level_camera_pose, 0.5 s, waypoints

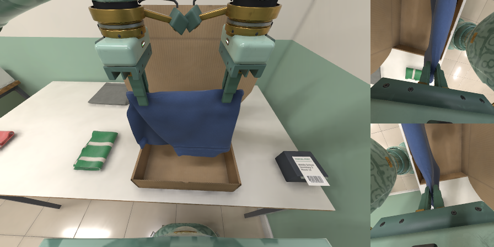R 94 170 235, 0 100 1, 0 -1 100, 7. L -94 172 228, -1 100 -1, 0 -1 -100, 11. Base. Head 0 49. Camera 566, 0 75 66, 100 0 0
R523543309500600501500499600007 L477543307499600499500499400011 B500500500 E500500

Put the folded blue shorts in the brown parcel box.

R523542309501600501500499600004 L476543307499600499500499400005 B500478501
